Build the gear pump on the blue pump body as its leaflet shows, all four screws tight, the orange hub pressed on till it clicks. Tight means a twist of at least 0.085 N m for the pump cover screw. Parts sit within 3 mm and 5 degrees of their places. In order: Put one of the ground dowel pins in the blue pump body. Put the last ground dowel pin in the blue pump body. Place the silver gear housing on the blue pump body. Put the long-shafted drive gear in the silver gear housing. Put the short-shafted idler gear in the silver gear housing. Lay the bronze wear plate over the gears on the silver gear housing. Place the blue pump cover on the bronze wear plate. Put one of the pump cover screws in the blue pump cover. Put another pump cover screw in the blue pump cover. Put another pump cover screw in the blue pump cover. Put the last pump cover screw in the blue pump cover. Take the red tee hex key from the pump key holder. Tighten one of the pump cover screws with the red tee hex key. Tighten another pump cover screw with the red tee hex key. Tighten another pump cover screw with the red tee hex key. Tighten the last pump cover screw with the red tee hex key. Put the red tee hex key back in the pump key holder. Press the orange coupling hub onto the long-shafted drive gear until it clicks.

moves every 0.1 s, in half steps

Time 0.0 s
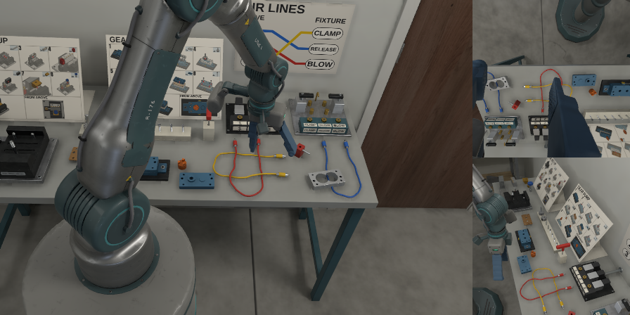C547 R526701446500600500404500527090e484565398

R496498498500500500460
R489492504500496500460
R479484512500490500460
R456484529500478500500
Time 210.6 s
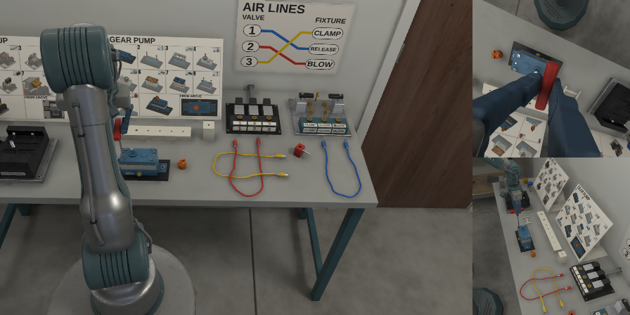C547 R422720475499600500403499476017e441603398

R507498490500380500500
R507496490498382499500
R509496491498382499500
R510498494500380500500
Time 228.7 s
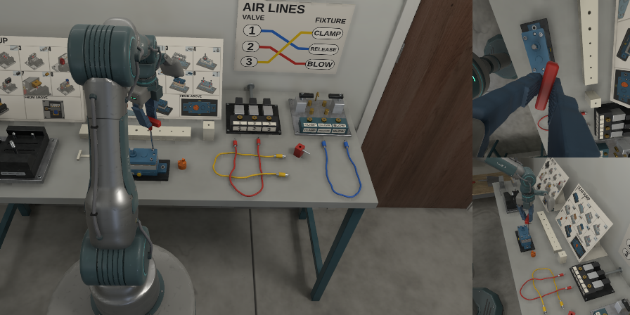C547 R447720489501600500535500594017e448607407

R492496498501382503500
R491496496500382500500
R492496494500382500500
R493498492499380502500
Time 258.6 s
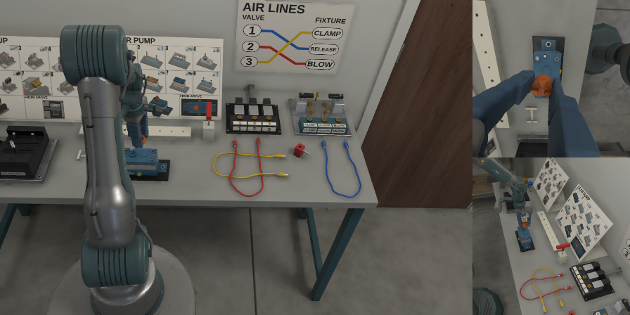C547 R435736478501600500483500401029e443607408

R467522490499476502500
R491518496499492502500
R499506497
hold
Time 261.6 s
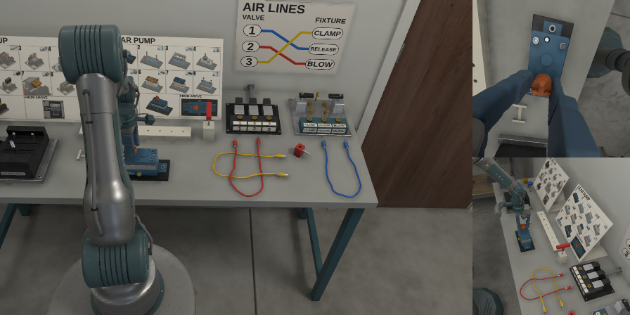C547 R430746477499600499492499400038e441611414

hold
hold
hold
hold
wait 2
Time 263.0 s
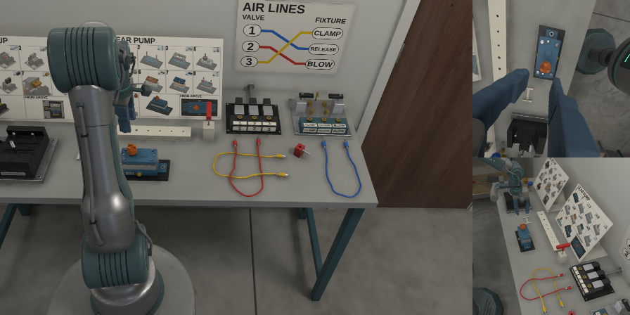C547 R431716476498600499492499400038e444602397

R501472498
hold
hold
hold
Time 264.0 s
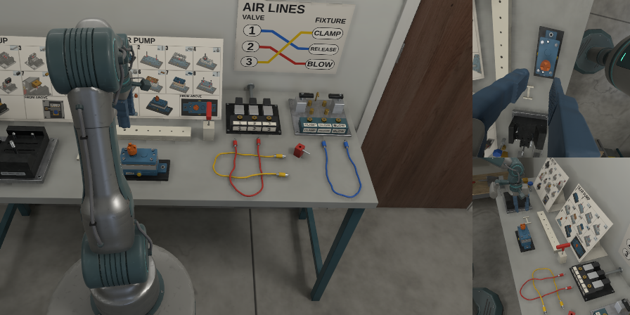C547 R431713476499600499492499400038e444602395

done
